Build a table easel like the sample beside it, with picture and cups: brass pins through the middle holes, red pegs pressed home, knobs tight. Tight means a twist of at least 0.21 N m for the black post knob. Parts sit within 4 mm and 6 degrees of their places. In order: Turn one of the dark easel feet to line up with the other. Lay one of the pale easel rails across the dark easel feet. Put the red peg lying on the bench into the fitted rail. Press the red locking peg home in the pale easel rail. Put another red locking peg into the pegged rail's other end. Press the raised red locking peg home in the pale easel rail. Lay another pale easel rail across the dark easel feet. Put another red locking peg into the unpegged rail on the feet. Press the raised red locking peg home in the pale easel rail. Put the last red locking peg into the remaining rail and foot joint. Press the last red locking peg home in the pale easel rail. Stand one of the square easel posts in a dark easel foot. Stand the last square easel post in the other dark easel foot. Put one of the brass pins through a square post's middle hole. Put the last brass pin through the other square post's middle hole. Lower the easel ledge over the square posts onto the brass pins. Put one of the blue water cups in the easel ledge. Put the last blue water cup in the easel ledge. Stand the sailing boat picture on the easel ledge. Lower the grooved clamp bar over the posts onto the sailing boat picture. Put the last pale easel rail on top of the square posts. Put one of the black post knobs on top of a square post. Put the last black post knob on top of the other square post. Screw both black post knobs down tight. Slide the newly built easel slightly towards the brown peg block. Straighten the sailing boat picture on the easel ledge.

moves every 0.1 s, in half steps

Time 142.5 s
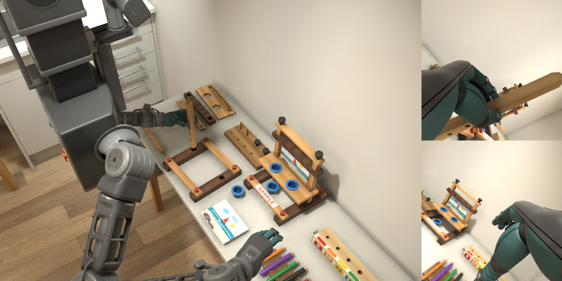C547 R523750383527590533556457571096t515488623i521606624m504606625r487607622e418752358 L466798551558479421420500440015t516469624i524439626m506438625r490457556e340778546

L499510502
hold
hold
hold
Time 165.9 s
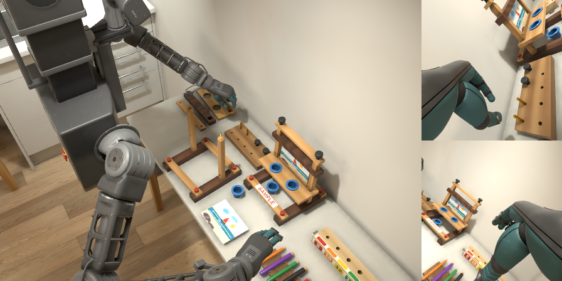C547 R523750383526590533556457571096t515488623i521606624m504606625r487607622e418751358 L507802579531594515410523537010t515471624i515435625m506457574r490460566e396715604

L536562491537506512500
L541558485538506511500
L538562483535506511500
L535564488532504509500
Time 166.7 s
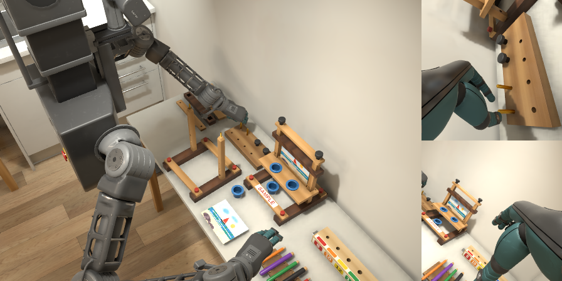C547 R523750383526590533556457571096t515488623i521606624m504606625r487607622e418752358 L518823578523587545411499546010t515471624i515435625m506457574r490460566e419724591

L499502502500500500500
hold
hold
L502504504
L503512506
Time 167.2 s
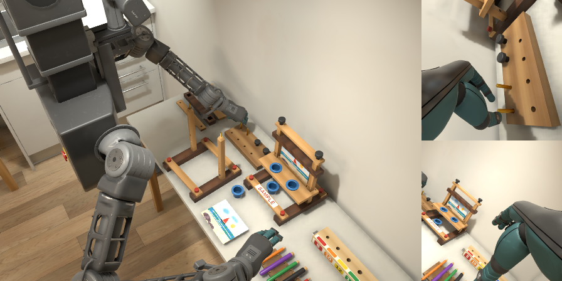C547 R523750383526590533556457571096t515488623i521606624m504606625r487607622e418752358 L518823579523587545411499546010t515471624i515435625m506457574r490460566e419725591

L504522509
L506528510
L506524510498498499500
L504516509
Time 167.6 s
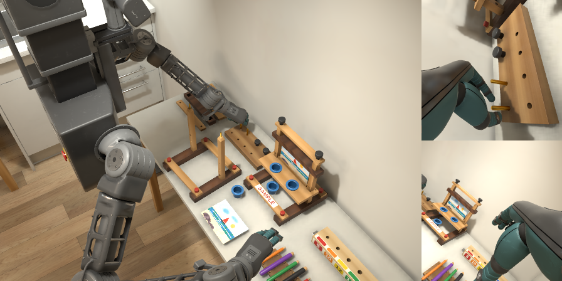C547 R523750383526590533556457571096t515488623i521606624m504606625r487607622e418752358 L519828581522587544411500546010t515471624i515435625m506457574r490460566e420729589

L500508504500500500500
hold
hold
hold
Lt500496500i500503500
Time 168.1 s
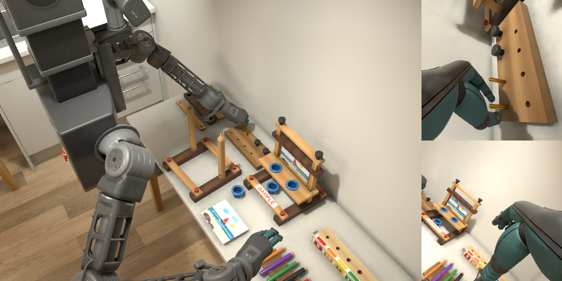C547 R523750383526590533556457571096t515488623i521606624m504606625r487607622e418752358 L519829581522587544411500546010t515471624i515435625m506457574r490460566e420729589

hold
Lt500496500i500503500
Lt500496500i500504500
hold
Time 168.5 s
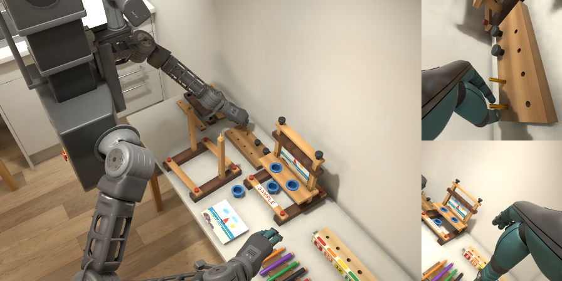C547 R523750383526590533556457571096t515488623i521606624m504606625r487607622e418752358 L519829581522587544411500546004t515467624i516439625m506457574r490460566e420729589

Lt500496500i500504500
Lt500496500i501504500
Lt500496500i501504500
Lt500499500i500501500
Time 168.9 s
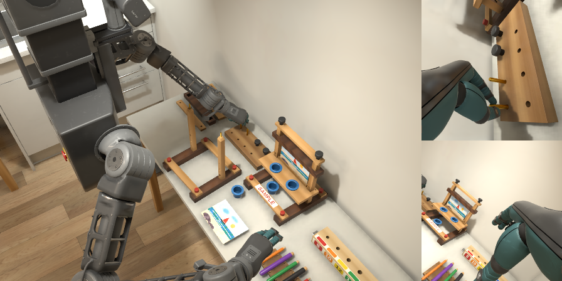C547 R523750383526590533556457571096t515488623i521606624m504606625r487607622e418752358 L519829581523587544411500546000t515463625i516442626m506457574r490460566e420729589

Lt500497499i500504499m500500499r500500499
Lt501493497i501507497m500500497r500500497
hold
L502498501t500492498i501507498m500500497r500500497
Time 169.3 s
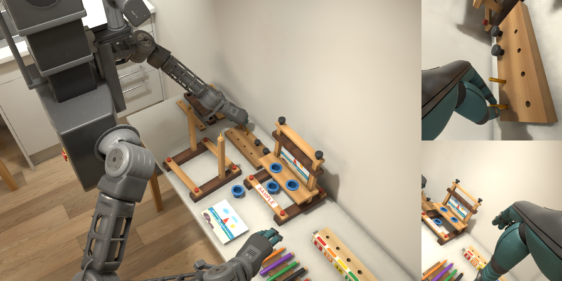C547 R523750383526590533556457571096t515488623i521606624m504606625r487607622e418752358 L519829581522587544411500546000t515462624i516443625m506457571r490460563e420729589

L500488500m500500497r500500497
L500474500m500500497e502474508
L499454502t501493498m500500497r500500497e495460516
L495440504498496496500e484460523
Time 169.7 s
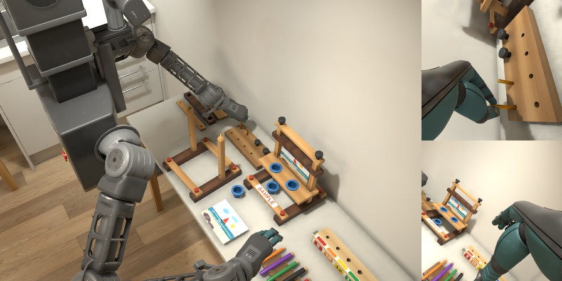C547 R523750383526590533556457571096t515488623i521606624m504606625r487607622e418752358 L519822581523587544411500546000t515462624i516443625m507457568r490460560e419725591

L485438514495490485500i501508497m500500497r500499497e448486537
L472446523491484476500
L464458530488482470500
L466462531487480467500m500499498r500499499
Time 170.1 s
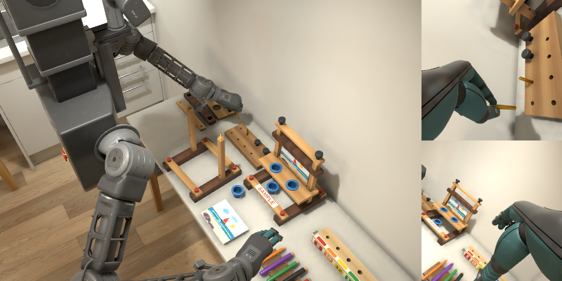C547 R523750383526590533555457571096t515488623i521606624m504606625r487607622e418751358 L514811586533585541408519535000t515462624i516444625m507456565r490459557e405727599

L464468530489480468500
L462468526489480468500
L456472520490480466500
L451472513490480466500
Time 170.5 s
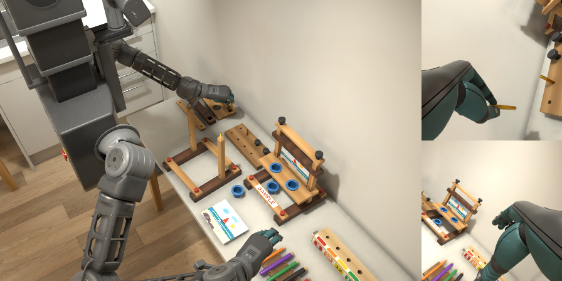C547 R523750383526590533556457571096t515488623i521606624m504606625r487607622e418751358 L506804591546579541411542519000t515462624i516444625m507455564r490458557e385737601

L442474501489480468500e424532495
L436476490489478468500e430522494
L428478476489478468500
L421478465489478468500
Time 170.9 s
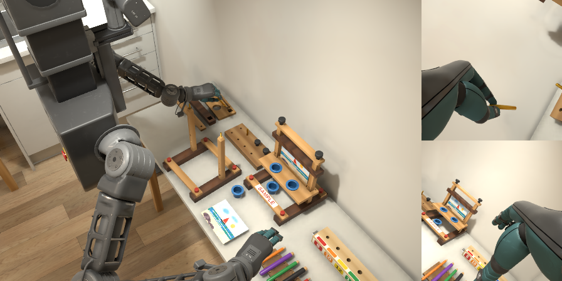C547 R523750383526590533555457571096t515488623i521606624m504606625r487607622e418751358 L492798588557570542422562501000t515462624i516444625m507455564r490458557e370743599

L413480458488478470500
L411482455488478470500
L410482452488478470500e457510486
L410482452488478470500
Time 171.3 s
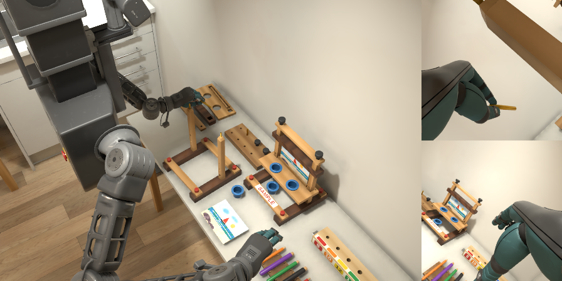C547 R523750383526590533556457571096t515488623i521606624m504606625r487607622e418751358 L474793578565561546439577484000t515462624i516444625m507455564r490458557e358745597

L411482455489478468500
L410484452488478470500
L415488450487476471500
L424494451487476471500e490536473
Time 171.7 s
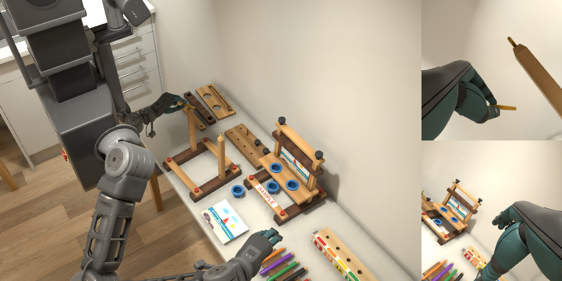C547 R523750383526590533556457571096t515488623i521606624m504606625r487607622e418751358 L456789569569550552461586468000t515462624i516444625m507455564r490458557e351749592

L439504453486476473500
L454512457483476474500
L465520456480476474500
L477526456479476476500e500568433
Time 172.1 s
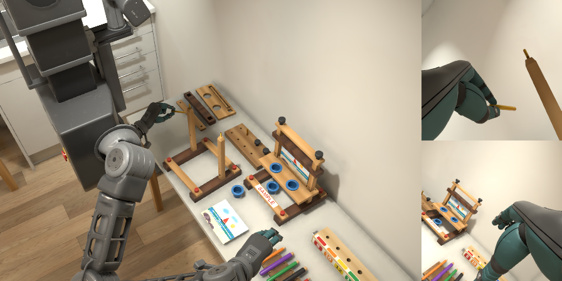C547 R523750383526590533556457571096t515488623i521606624m504606625r487607622e418752358 L446791560569544557485586452000t515462624i516444625m507455564r490458557e351759584

L488532458478476478500e491572416
L493538461478476478500e487570407
L499540462478476478500e490562402
L502542464477476480500e493556394
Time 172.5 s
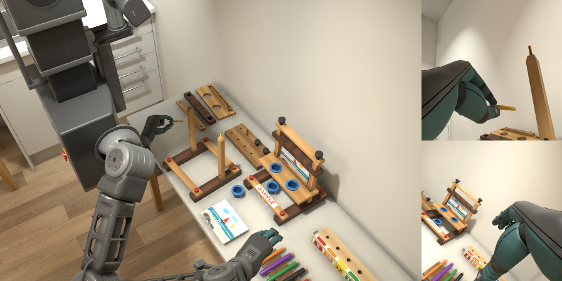C547 R523750383527590533556457571096t515488623i521606624m504606625r487607622e418752358 L445799552566543562508578438000t515462624i516444625m507455564r490458557e349774565

L505544464477476480500e496548389
L508544463477478480500e499540386
L508544463477478480500e502530385
L507544465478478478500e507522386
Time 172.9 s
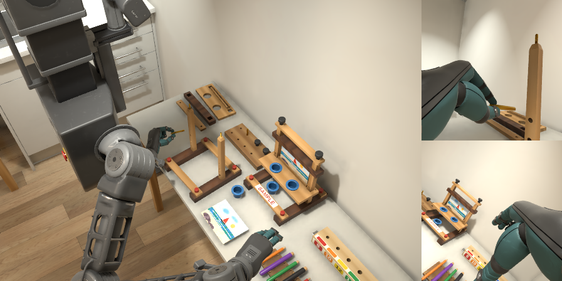C547 R523750383527590533556457571096t515488623i521606624m504606625r487607622e418752358 L447808544561544566530564429000t515462624i516444625m507455564r490458557e349782542

L507544465478476478500e511514386
L509544466478476478500e523510402
L516544472479480481500
L522542485482482483500
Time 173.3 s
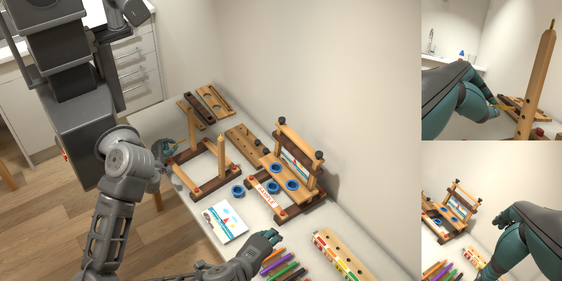C547 R523750383527590533556457571096t515488623i521606624m504606625r487607622e418752358 L449818538557545569551547427000t515462624i516444625m507455564r490458557e354785521

L522528499490488489500
L516516505t502492497i501507498r500499500
L508506507
L504502505
